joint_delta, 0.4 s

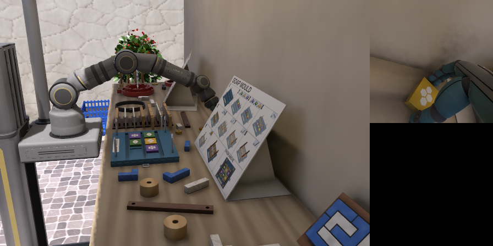R joints -2 57 -1 58 -35 40 61, 685 -44 18, 0 0 -100, 79 -61 0, 63, tips 13 1 104, 18 77 105, 4 77 105. Torso joints 534. Base. Camera 292 -1305 490, 17 93 -32, 98 -18 0

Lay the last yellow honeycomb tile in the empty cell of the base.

R500501499501499498501490t500505500i500494500m500495500 B500500500
